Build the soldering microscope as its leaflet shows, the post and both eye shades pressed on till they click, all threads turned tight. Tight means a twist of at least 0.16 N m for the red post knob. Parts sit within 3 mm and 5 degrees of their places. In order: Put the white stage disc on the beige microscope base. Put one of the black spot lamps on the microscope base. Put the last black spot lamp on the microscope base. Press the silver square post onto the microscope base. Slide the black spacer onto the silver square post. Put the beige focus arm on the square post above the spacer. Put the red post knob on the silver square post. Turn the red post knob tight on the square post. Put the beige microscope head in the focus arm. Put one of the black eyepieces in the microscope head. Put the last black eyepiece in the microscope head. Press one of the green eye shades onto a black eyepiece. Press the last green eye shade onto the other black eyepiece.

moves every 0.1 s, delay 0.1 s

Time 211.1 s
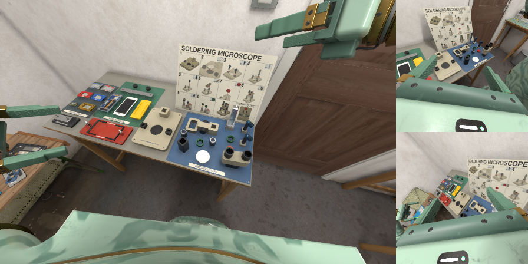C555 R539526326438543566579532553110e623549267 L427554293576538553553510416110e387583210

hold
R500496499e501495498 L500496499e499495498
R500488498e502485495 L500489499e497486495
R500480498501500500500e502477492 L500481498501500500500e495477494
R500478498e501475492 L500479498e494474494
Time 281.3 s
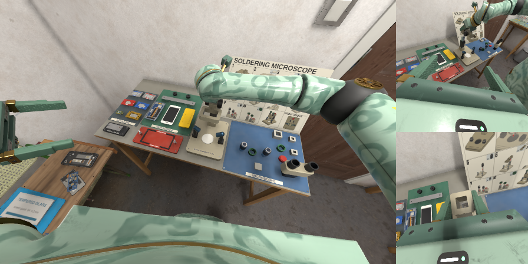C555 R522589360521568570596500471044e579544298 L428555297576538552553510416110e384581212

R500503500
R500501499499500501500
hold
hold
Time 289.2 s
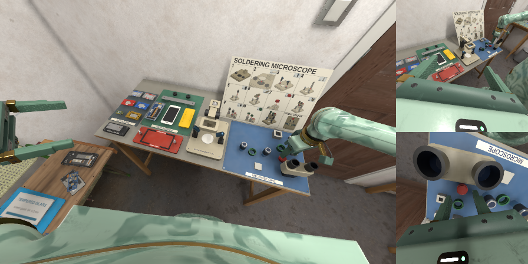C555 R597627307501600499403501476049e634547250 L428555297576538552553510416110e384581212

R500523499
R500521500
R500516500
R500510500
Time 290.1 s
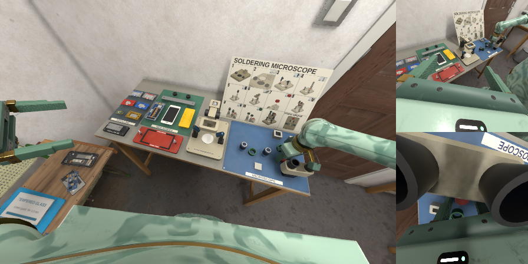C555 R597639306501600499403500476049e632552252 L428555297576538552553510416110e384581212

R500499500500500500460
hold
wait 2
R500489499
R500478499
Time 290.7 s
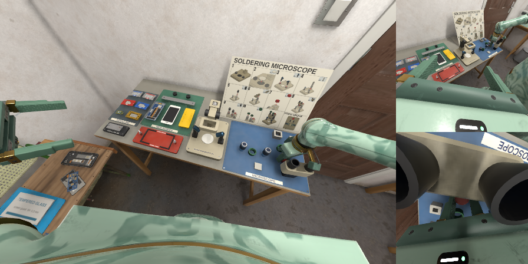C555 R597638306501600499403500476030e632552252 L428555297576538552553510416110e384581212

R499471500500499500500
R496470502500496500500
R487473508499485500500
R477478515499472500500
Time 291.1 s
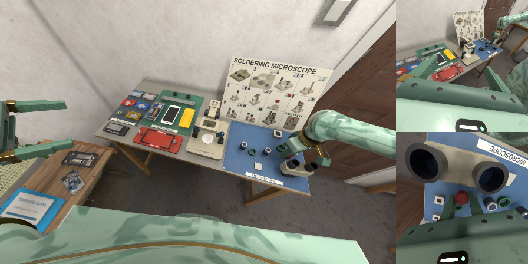C555 R596627307501600500404501473030e633547250 L428555297576538552553510416110e384581212

R469481520500464500500
R466482522500460500500
R465481523500458500500
R464481523500458500500e480496532
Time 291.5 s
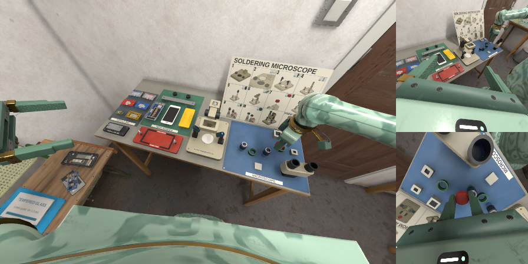C555 R584619315501600499429500430030e628547261 L428555297576538552553510416110e384581212

R465482522501459500500
R465482522501458500500
R465482522500459500500
R465483523500458500500
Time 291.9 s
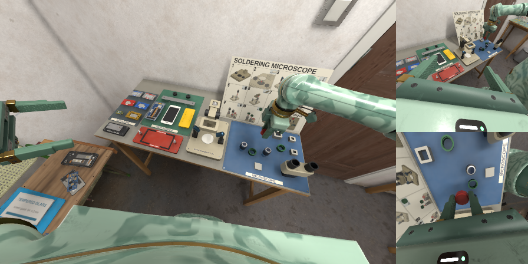C555 R569611325501600499485500401030e619546274 L428555297576538552553510416110e384581212

R464483523501458500500
R465484522501459500500
R465484522500458500500
R465485523500458501500
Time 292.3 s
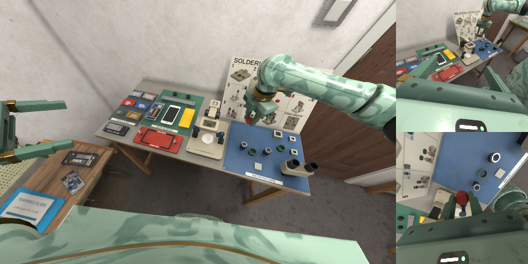C555 R553603335502600500546499411030e605546286 L428555297576538552553510416110e384581212

R466486522501459501500
R466486522501458500500
R465486523501458500500
R465486523501458501500
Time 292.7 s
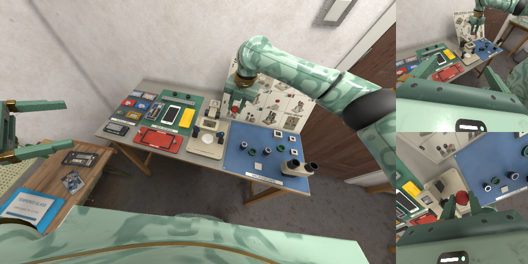C555 R538597345501600499590498456030e589546295 L428555297576538552553510416110e384581212

R467487521501461501500
R472490518502466500500
R482498512502477500500
R492505506501489500500
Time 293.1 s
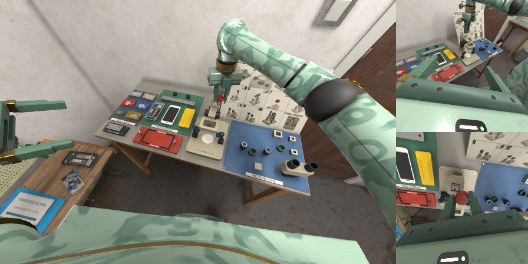C555 R524592355501600499599499513030e570544300 L428555297576538552553510416110e384581212

R498506503
R500503501500499500500
R500501500500499500500
R499501500
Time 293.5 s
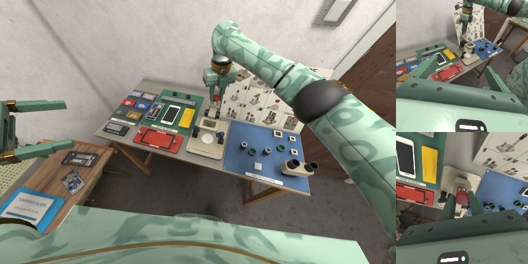C555 R521594356501600500597499524030e566545300 L428555297576538552553510416110e384581212

R500500500
hold
hold
hold
R500501500
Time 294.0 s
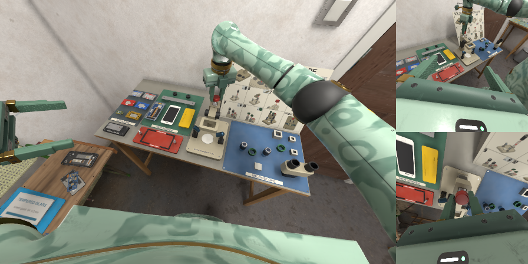C555 R521594357501600500597499524030e565545300 L428555297576538552553510416110e384581212

R500503501
R499505501
R500505500501500500500
R500505500
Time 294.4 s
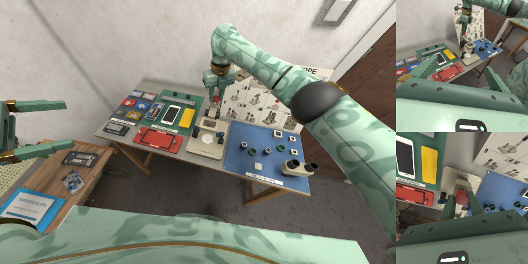C555 R521596357501600500597499524030e565546300 L428555297576538552553510416110e384581212

R501505500
R500505499
R500500500
hold
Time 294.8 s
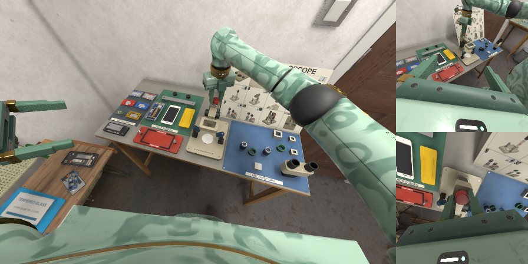C555 R521598357501600501597499524030e565547300 L428555297576538552553510416110e384581212

hold
hold
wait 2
R501497499
R501495499500500501500
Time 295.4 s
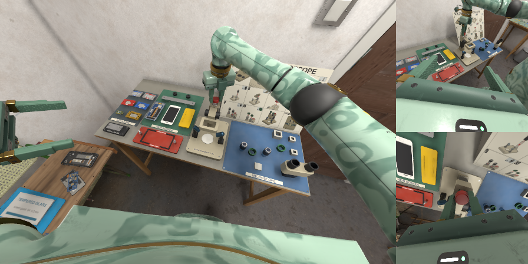C555 R521597357501600501597499524030e565547300 L428555297576538552553510416110e384581212

R500496499
hold
R500499500
R500499500
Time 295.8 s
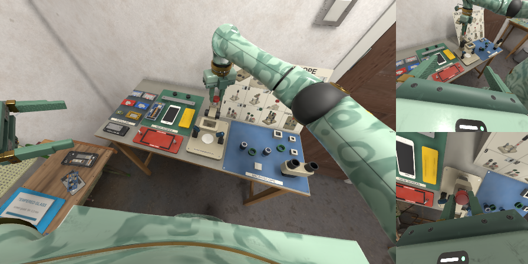C555 R521595357500600500597500524030e566546300 L428555297576538552553510416110e384581212

hold
R500499499
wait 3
R500502500
R500504499
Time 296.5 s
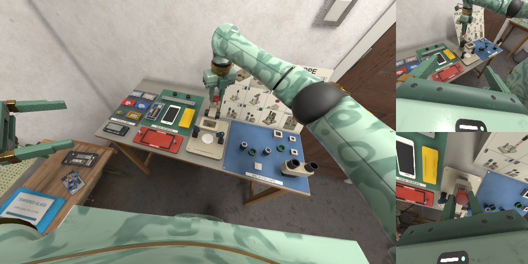C555 R521595357500600500597500524030e566546300 L428555297576538552553510416110e384581212

R500505499
R500505500
R500505500
R500504499
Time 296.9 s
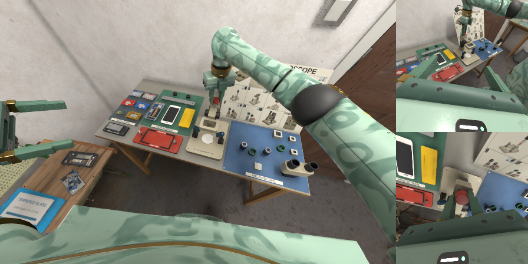C555 R521597357500600500597500524030e565548300 L428555297576538552553510416110e384581212

R500502499
hold
hold
R500501500499522500500
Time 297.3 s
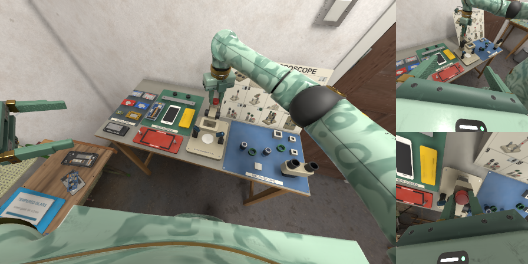C555 R521598357500600501597499524030e565548300 L428555297576538552553510416110e384581212

R500502500499544500500
R500502500499552500500
R500502500499552500500
R500502500499553500500
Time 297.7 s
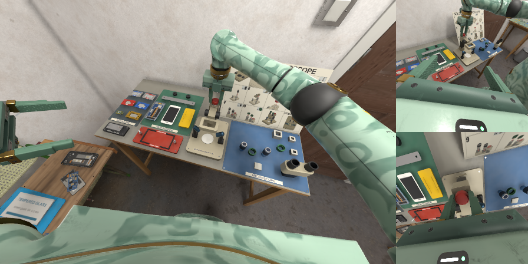C555 R521598357501600500593499464030e565547300 L428555297576538552553510416110e384581212

R500501500499552500500
R500501500499553501500
R500501500499553501500
R500501500499553500500e502491500
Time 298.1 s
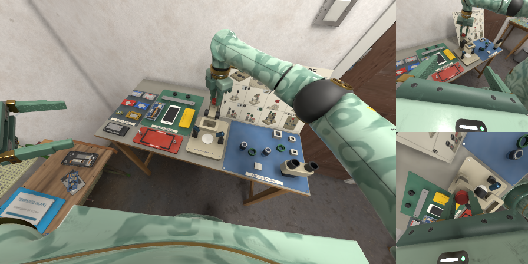C555 R521598357500600500540500408030e566545300 L428555297576538552553510416110e384581212

R500501500499553500500
R500501500499552501500
R500501500499553501500
R500501500499553501500
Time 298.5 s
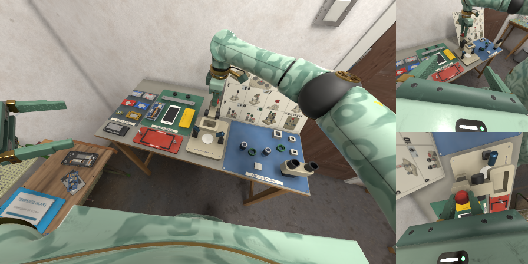C555 R521599357501600501464501407030e567541301 L428555297576538552553510416110e384581212

R500501500499553501500
R500501500499552501500
R499501500499552501500
R499501500499552501500e499491500
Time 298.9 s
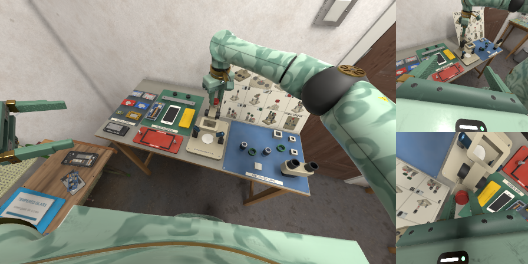C555 R521599357502600501408502460030e567539301 L428555297576538552553510416110e384581212

R499501500499553502500
R499501500500552502500
R499501500500552501500
R499501500500552502500
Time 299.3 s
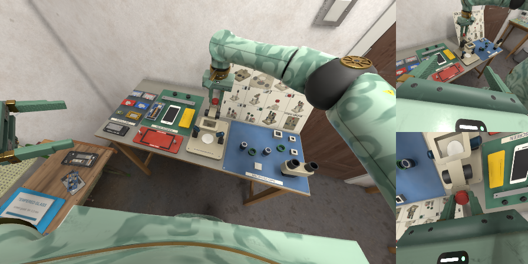C555 R521599357502600500407502537030e566535301 L428555297576538552553510416110e384581212

R499501500500553502500
R499501500500552501500
R499501500500548501500e498490500
R499501500500531501500
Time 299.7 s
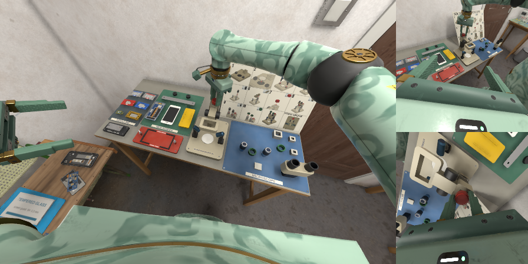C555 R521599357501600500460501592030e565532301 L428555297576538552553510416110e384581212

hold
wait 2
R500500500500500500500
hold
hold
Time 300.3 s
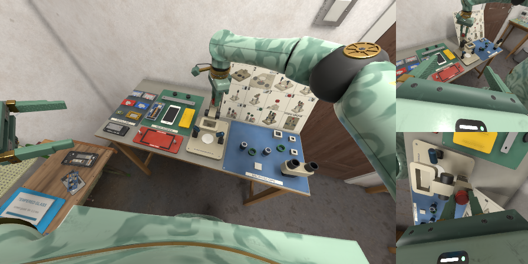C555 R521599357501600500478500598030e565530301 L428555297576538552553510416110e384581212

hold
R500500500500500500500
hold
hold
hold
R500500500500500500511
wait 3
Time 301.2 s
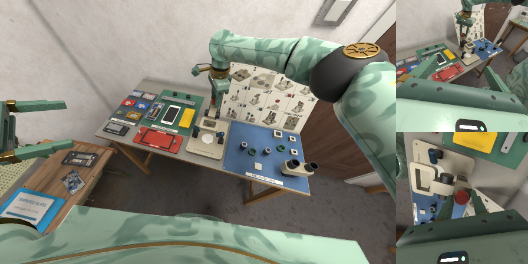C555 R521599357501600500478500598041e565530301 L428555297576538552553510416110e384581212

R500499499500495500500
R500500499501476501500
R500500500501458501500
R500500500500450500500
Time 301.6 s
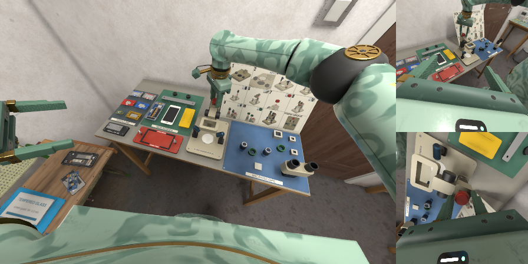C555 R521599357500600501455500589041e566531301 L428555297576538552553510416110e384581212

R500500500500449499500
R500500500501449500500
R501500499501449500500
R501500499501449500500e502505500
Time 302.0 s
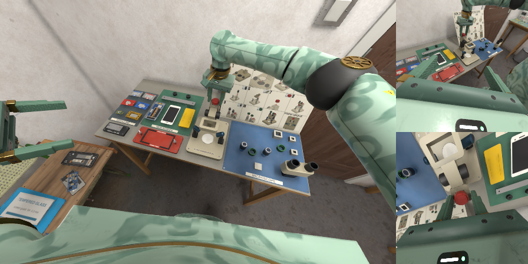C555 R521599357500600500406500533041e567535301 L428555297576538552553510416110e384581212

R500500500501449500500
R500500500500449499500
R500500499500449499500
R500500499501449500500
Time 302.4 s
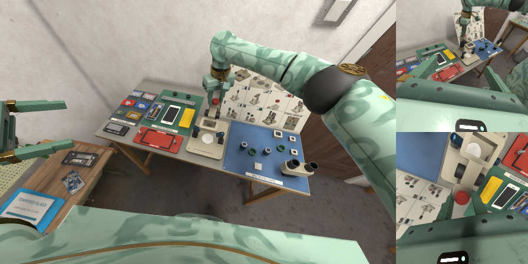C555 R521599357501600500410501457041e567538301 L428555297576538552553510416110e384581212

R501500500501450500500
R500500500501450500500
R500500499501449500500
R500500499500449499500
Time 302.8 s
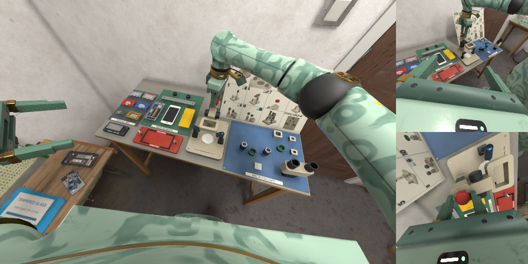C555 R521599357500600500465500406041e567542300 L428555297576538552553510416110e384581212

R501499500500449499500e498502499
R500500500501450500500
R500500500501450500500
R500500499501449500500
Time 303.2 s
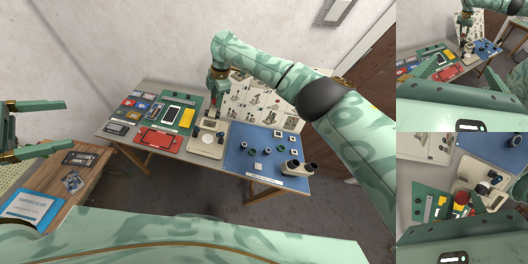C555 R521599357500600500540500409041e566544300 L428555297576538552553510416110e384581212

R500499499500449500500
R501500500500449500500
R500500500501449500500
R500500499501449500500
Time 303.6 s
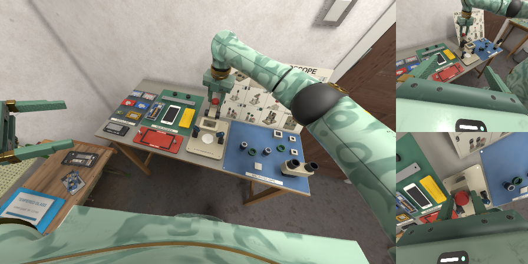C555 R521599357500600500593500463041e565547300 L428555297576538552553510416110e384581212

R500499499501449500500
R500499500501450500500e499502500
R500500500501449500500
R500500500500449500500
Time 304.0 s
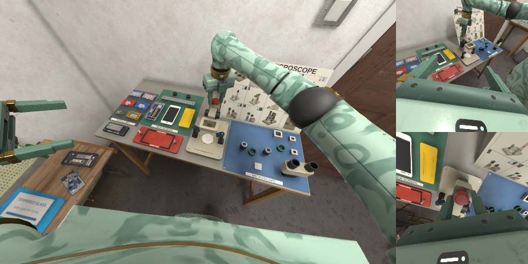C555 R521599357500600500593499538041e565549299 L428555297576538552553510416110e384581212

R500500499500453500500
R500500500501472500500
R501500500
hold
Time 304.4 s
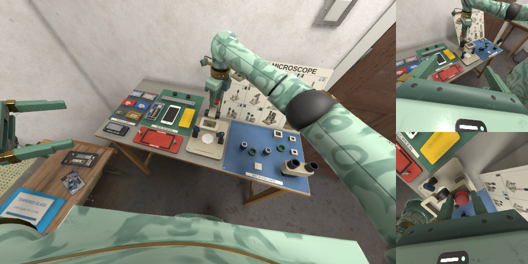C555 R521599357500600500560499580041e564550299 L428555297576538552553510416110e384581212

R500499499500501500479
hold
hold
hold
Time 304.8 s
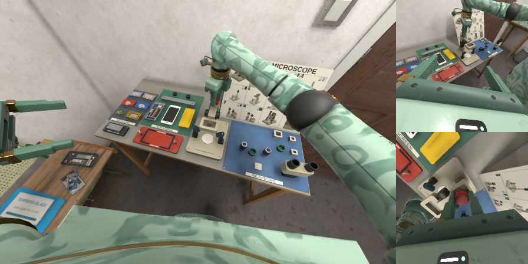C555 R521599357500600500560499580030e564551299 L428555297576538552553510416110e384581212

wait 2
R500499500499521500500
R500499500499542500500
R500499500499550500500
R500499500499552500500
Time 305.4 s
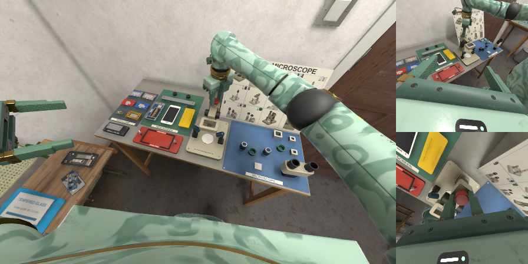C555 R521599357501600500587499550030e564550299 L428555297576538552553510416110e384581212

R500499500499551501500
R500499500499551501500e503492501
R500499500499551501500
R500499500500551501500
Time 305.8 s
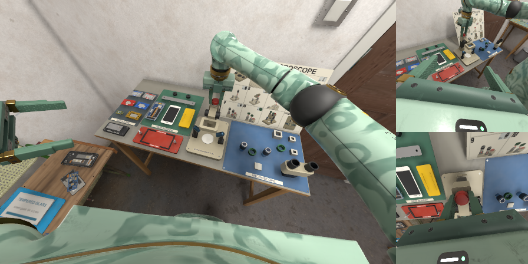C555 R521599357501600500597499475030e565548300 L428555297576538552553510416110e384581212

R500499500500551501500
R500499500499551501500
R500499500499551501500
R501499500500551500500
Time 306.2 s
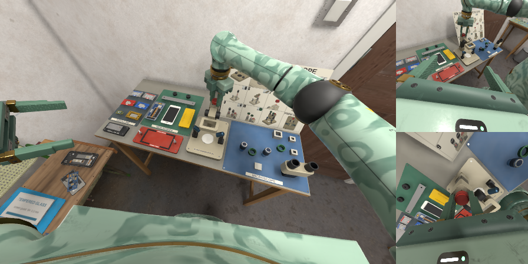C555 R521599357501600500552500415030e566545300 L428555297576538552553510416110e384581212

R501499500500551500500
R501499500500551500500
R501499500500551500500e502490501
R500499500499551501500
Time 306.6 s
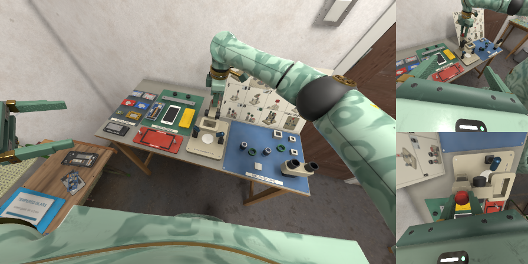C555 R521599357501600501477501403030e566543300 L428555297576538552553510416110e384581212

R500499500499551501500
R500499500499551500500
R500499499499551501500
R500499499499551501500
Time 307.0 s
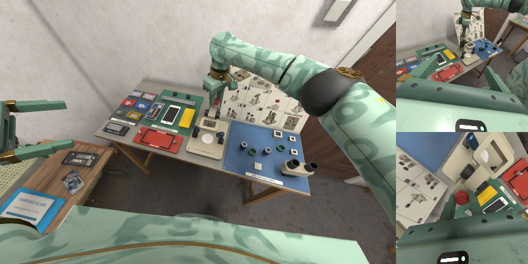C555 R521599357501600501416501445030e566540301 L428555297576538552553510416110e384581212

R500499499499551501500
R500499499499550501500
R499499499499551501500
R499498499499551501500e499489500
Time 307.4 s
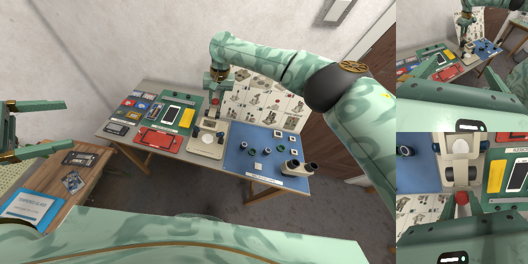C555 R521599357502600501402502519030e566537301 L428555297576538552553510416110e384581212

R499498499500551502500
R499498500500551501500
R499498500500550501500
R499498500500547501500
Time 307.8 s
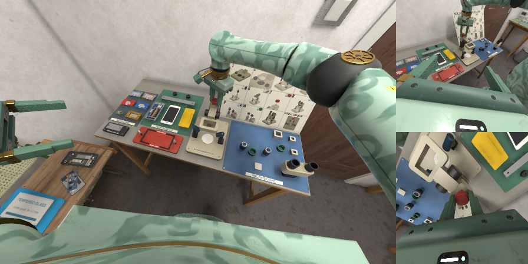C555 R521599357502600500443501582030e565533301 L428555297576538552553510416110e384581212

R499498500500530501500
hold
hold
hold
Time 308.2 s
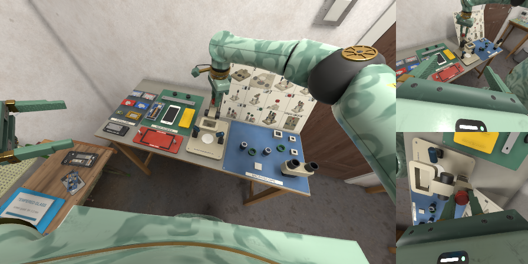C555 R521599357501600500476501597030e565531301 L428555297576538552553510416110e384580212

R499498500501500501511
hold
hold
hold
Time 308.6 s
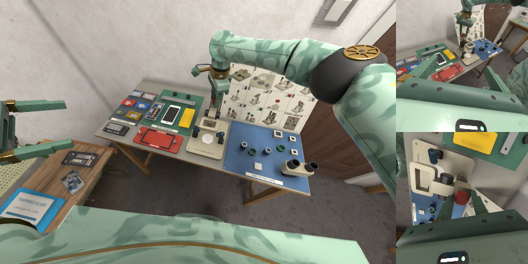C555 R521599357501600500477500597041e566531301 L428555297576538552553510416110e384581212

R500500499500488500500
R500500499500468500500
R500500499500453500500
R501500500500450500500e500506500
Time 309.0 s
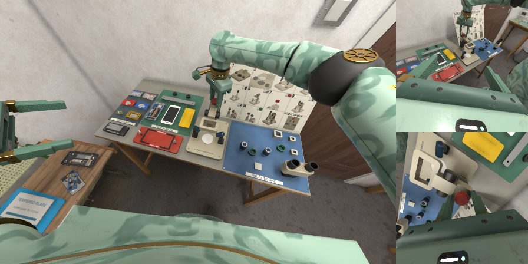C555 R521599357500600500447500585041e566532301 L428555297576538552553510416110e384581212

R501500500501450500500
R500500500501449500500
R501500500501449499500
R500500499501449499500
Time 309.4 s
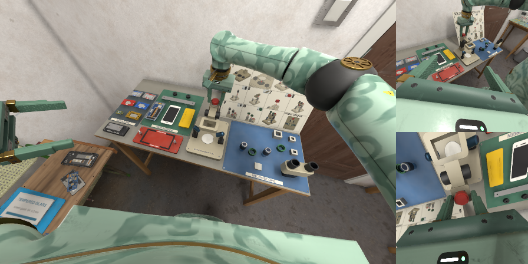C555 R521599357500600500403500524041e567535301 L428555297576538552553510416110e384581212

R500499499500449500500
R501500500500449500500
R500500500501449500500
R500500500501449500500e500504500
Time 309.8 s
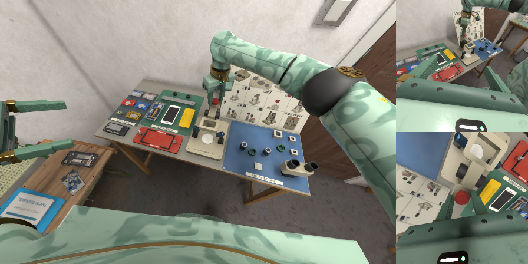C555 R521599357500600500414500449041e567539301 L428555297576538552553510416110e384581212

R500499499501449500500
R500499499501449499500
R501500500501449499500
R500500500500449500500
